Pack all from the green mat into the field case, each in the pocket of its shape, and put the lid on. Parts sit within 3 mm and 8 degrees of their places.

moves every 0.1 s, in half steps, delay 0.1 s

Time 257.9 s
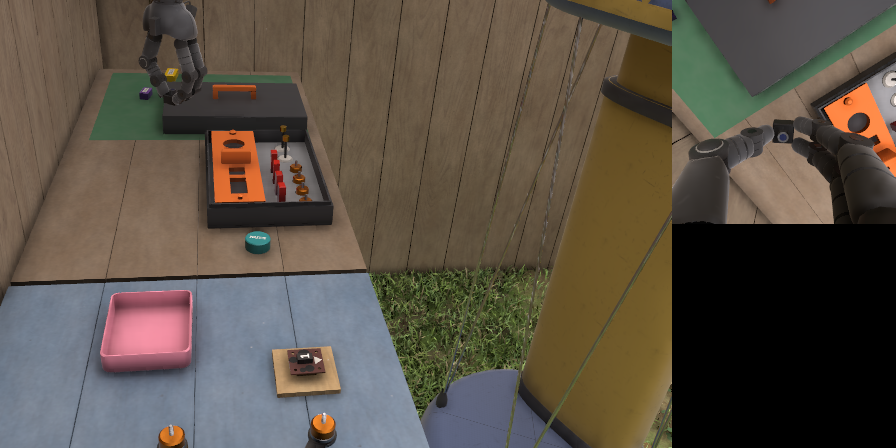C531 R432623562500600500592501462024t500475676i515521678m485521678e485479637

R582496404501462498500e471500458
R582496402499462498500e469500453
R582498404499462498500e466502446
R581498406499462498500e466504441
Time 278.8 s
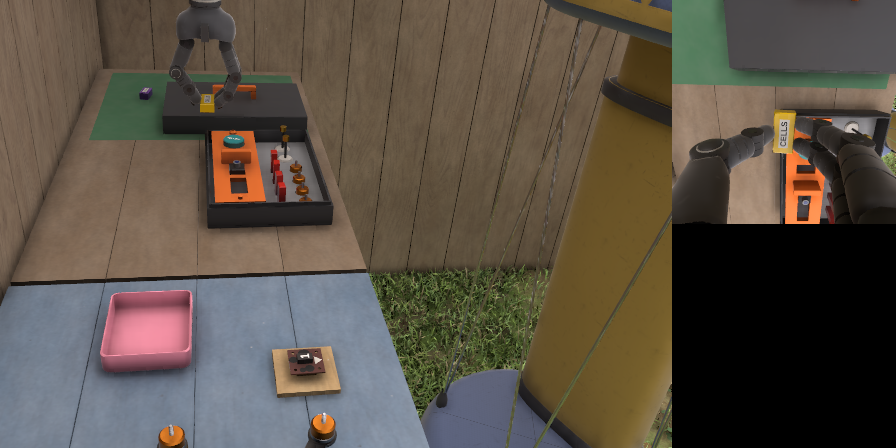C531 R448623558499600501599501512024t500476676i515522678m485522678e489485642

R550496384
R550498384498498499500
R549498381498496499500e449510420
R549498383
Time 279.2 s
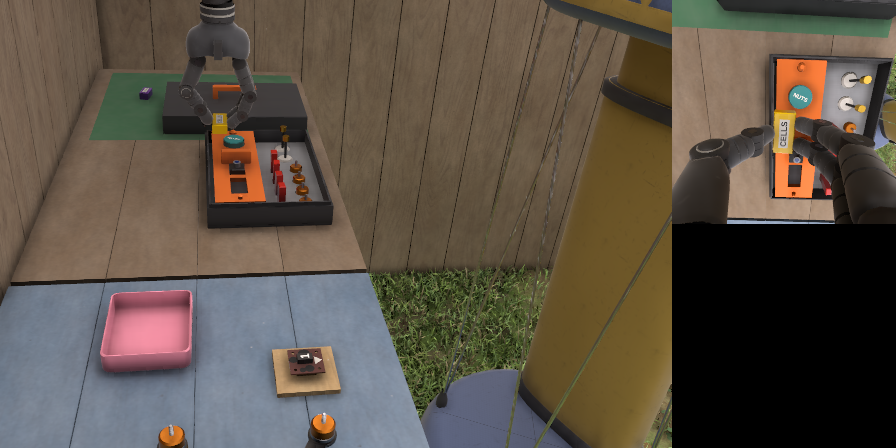C531 R458623533500600501599500515024t500476676i515522678m485522678e478488626

R548502385500496500500
R546512391
R537528415e469526424
R525542445e480526442
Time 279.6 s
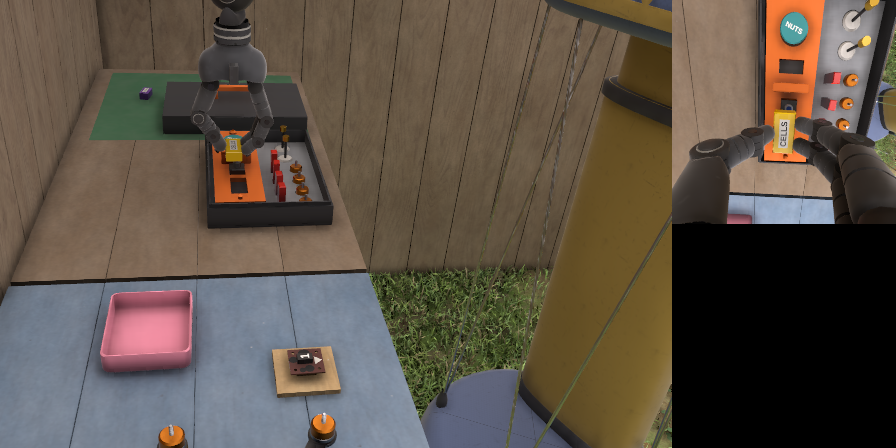C531 R467626510500600501599500516024t500476676i515522678m485522678e469492606

R514542475
R508532494498498499500
R502516499
R502502501
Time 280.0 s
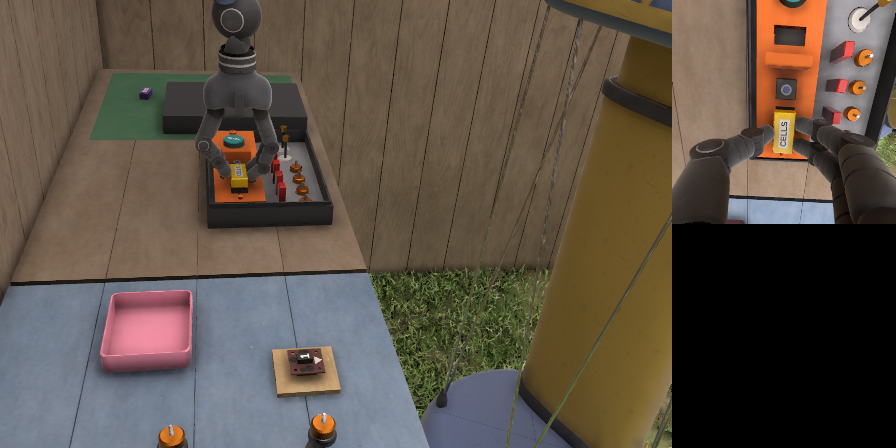C531 R468634507500600501599500517024t500476676i515522678m485522678e468496601

hold
hold
hold
hold
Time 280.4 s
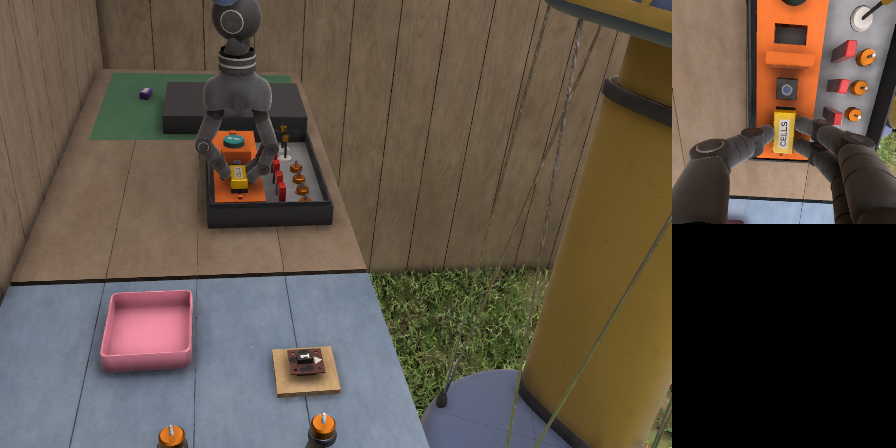C531 R468634507500600500599500517024t500476676i515522678m485522678e468496601

R502498501
R504498501
R504498501
hold
hold
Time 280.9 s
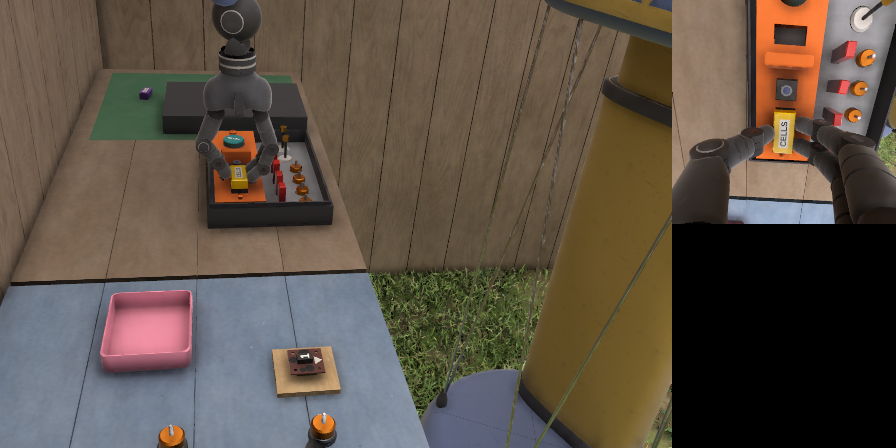C531 R468634507500600500599500517024t500476676i515522678m485522678e468496601

R502500499
R504506499
R504508501
R502506501
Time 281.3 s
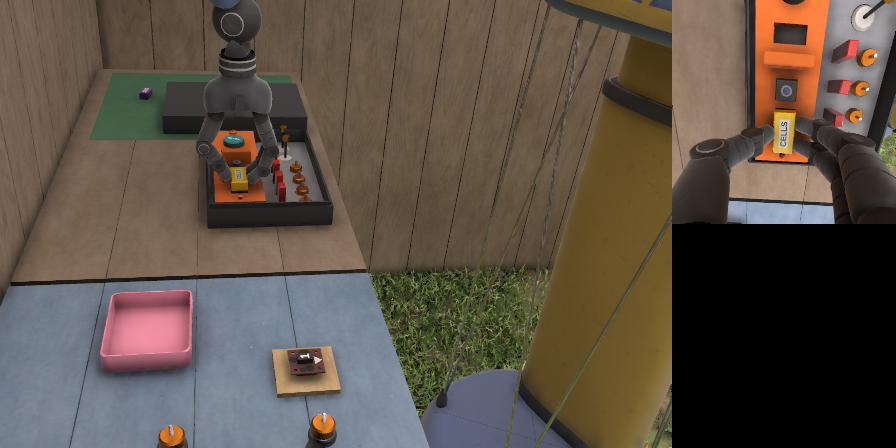C531 R468636507500600500599500517024t500476676i515522678m485522678e468497601

R502504499
R502504499
hold
hold
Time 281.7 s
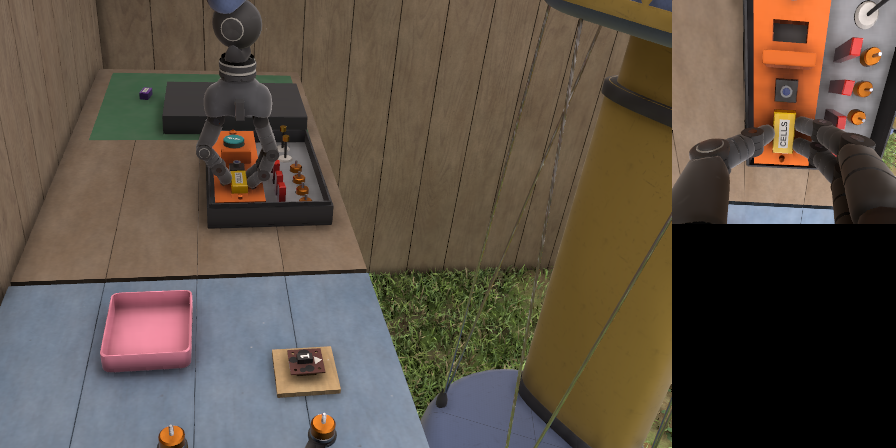C531 R468637507500600500599500517024t500476676i515522678m485522678e468498601

hold
Rt500504499i500497499m500497499
Rt500499500i500499500m500499500
Rt500498500i500502500m500502500
Rt500498500i500503500m500503500
hold
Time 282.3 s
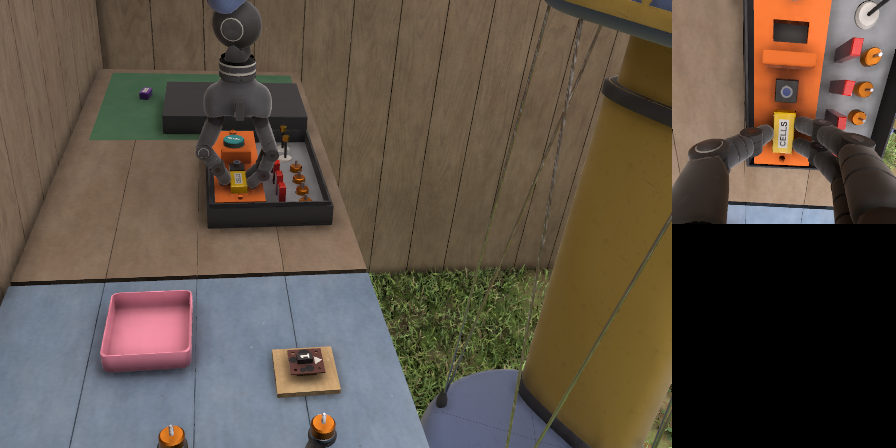C531 R468637507500600500599500517027t500474676i515524678m485524678e468498601

hold
Rt500499500i500501500m500501500
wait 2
R502480501499502502500t500492500i500508500m500508500
R498464506499504502500t500490500i500510500m500510500
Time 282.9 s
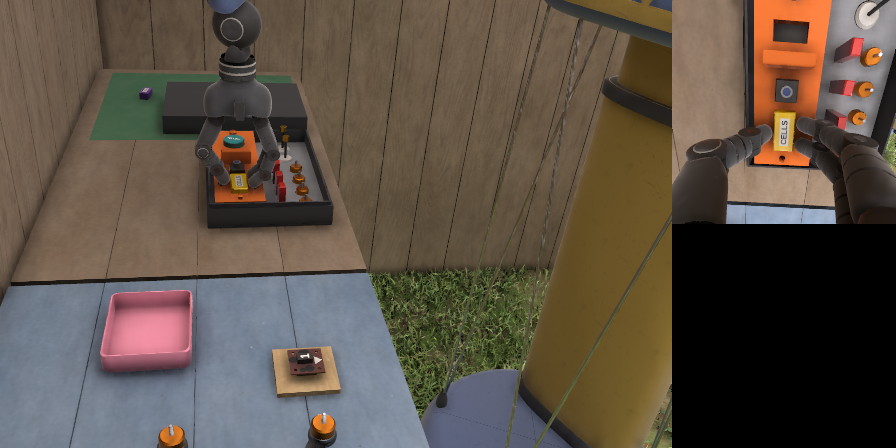C531 R468637507500600500599500517031t500473676i515526678m485526678e468497602

R488450526500512500500
R474450551502520499500
R457458579502530501500e528468578
R445470598500540500500e538474587
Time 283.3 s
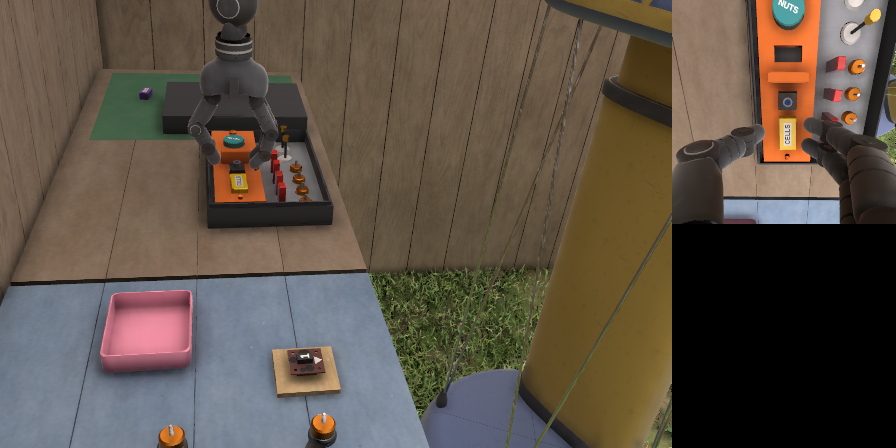C531 R464627515500600500600500506050t500463677i515535678m485535678e472491613

R442484608500544500500e544484589
R439492609500544500500e544490581
R440496607502544501500e542488574
R437496608502544501500
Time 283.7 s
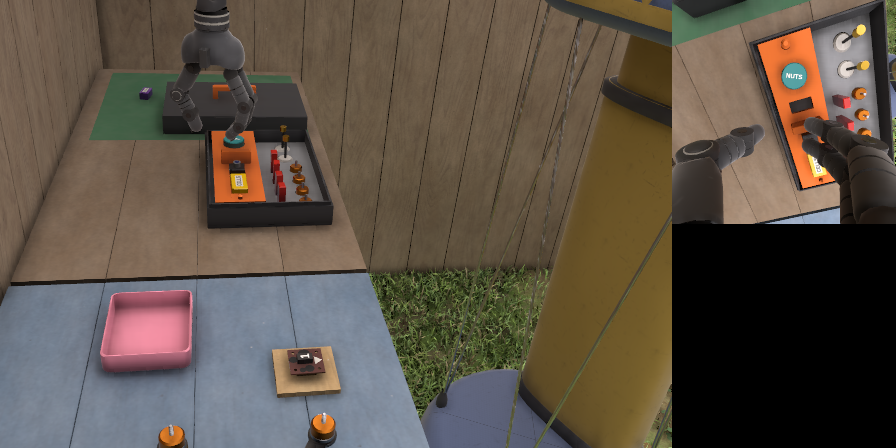C531 R451625538500600500597500474050t500463677i515536678m485536678e481488631

R439496609502544501500
R439496609501544502500
R439496609501544502500
R439496609500544500500e529494536
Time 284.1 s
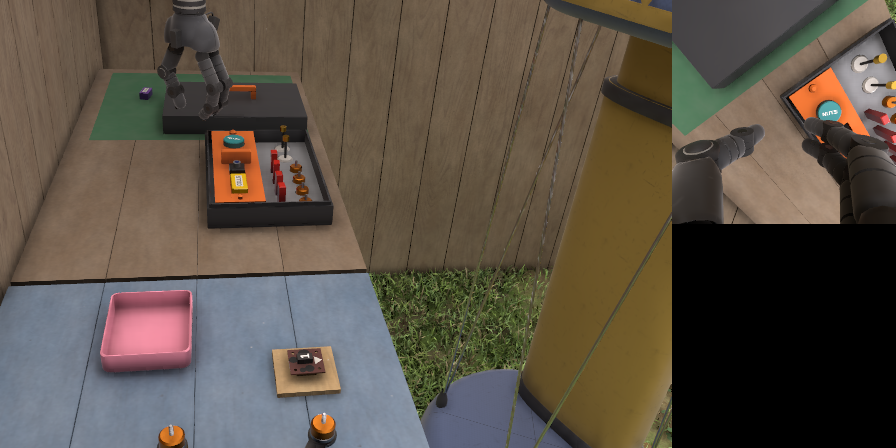C531 R437624562500600500583500444050t500463677i515536678m485536678e490487643

R441498610500544500500e526494531
R439496609501544502500e521496525
R441498610501542502500e517498520
R440496607501542502500
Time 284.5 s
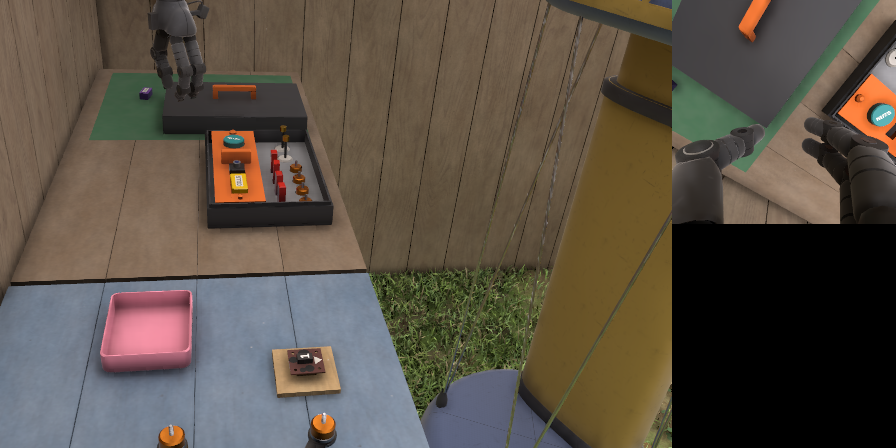C531 R424625585501600500561499420050t500463677i515536678m485536678e495485649

R439496609502544501500
R440496607502544501500
R440498607501544502500
R442504608501544502500
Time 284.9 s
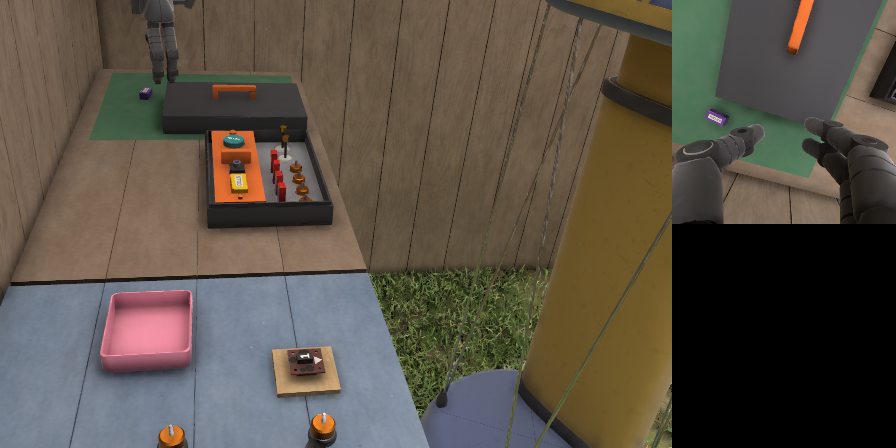C531 R410625609501600499532499405050t500463677i515536678m485536678e497486651

R443520604502542501500e476520470
R446534594504538501500e465528456
R459550571503528503500e464534453
R478560545501518502500
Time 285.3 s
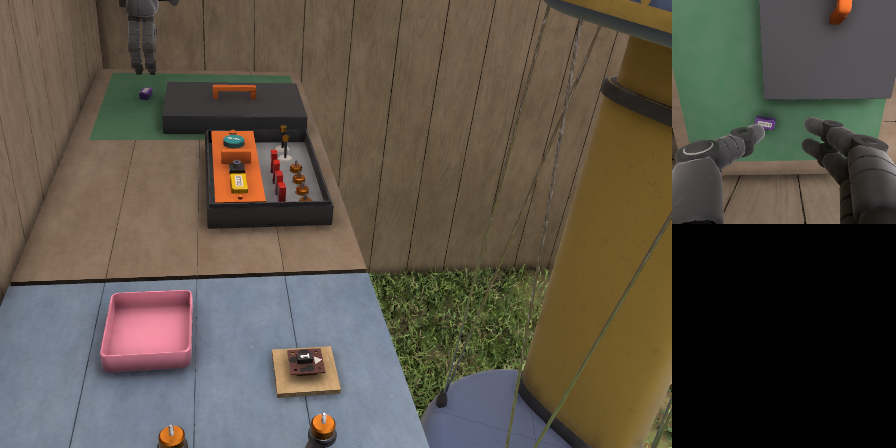C531 R398630631501600499502499400050t500463677i515536678m485536678e492491645

R494552521501510502500
R501536504
R502514499
R505502497
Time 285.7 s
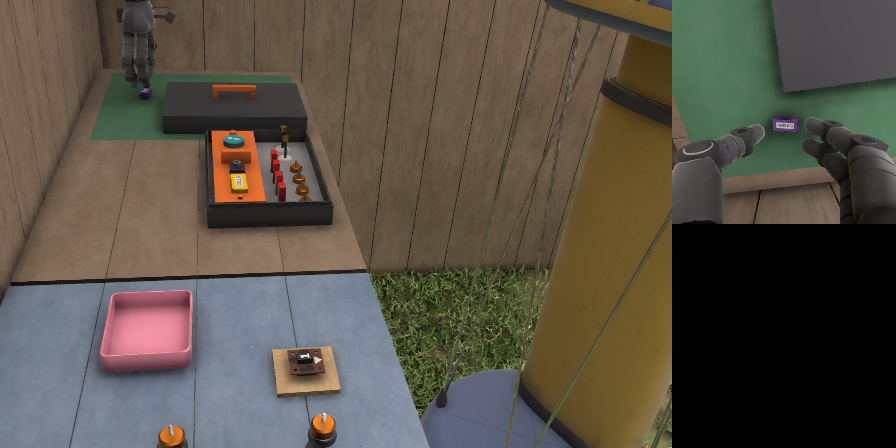C531 R395641635501600500496500400050t500463677i515536678m485536678e489495641

hold
hold
hold
hold
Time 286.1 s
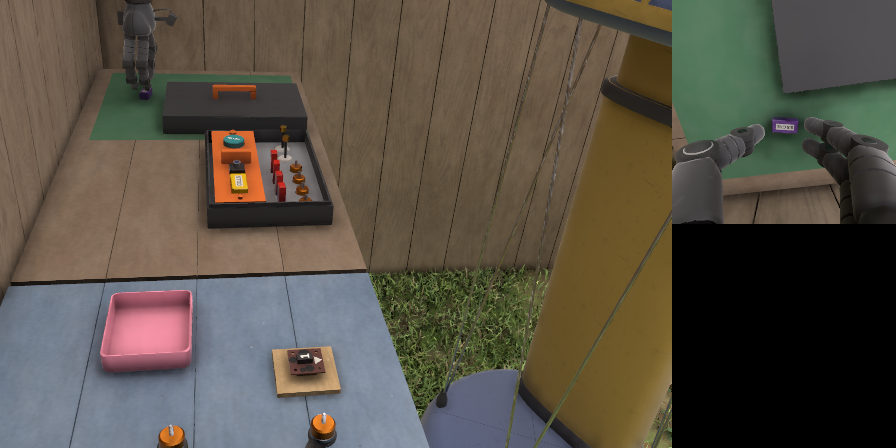C531 R395641635500600500496500400050t500463677i515536678m485536678e489495641

R503496497
hold
R503494497
hold
R502496499
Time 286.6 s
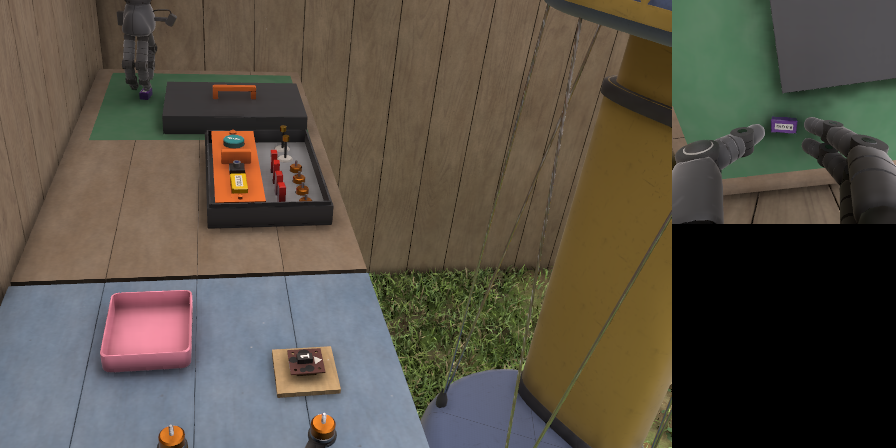C531 R395641635500600500496500400050t500463677i515536678m485536678e489495641

hold
R504500499
R504506501
R504512501
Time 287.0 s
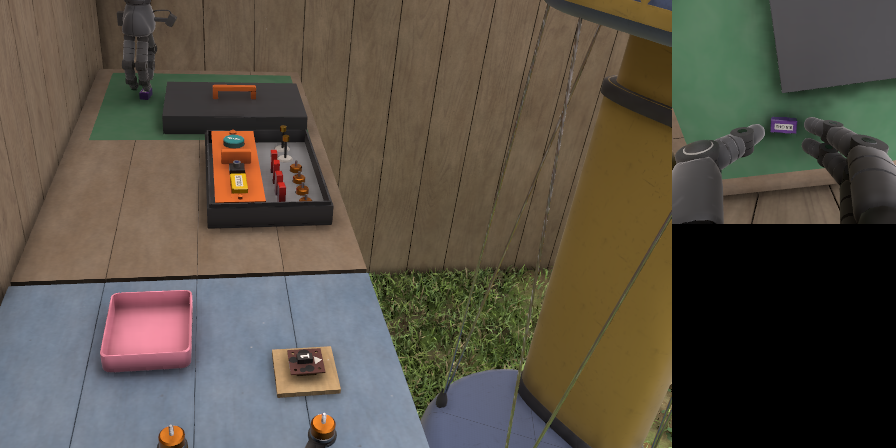C531 R395642635500600500496500400050t500463677i515536678m485536678e489496641

R504518499
R504520499
R504518501
R502510499
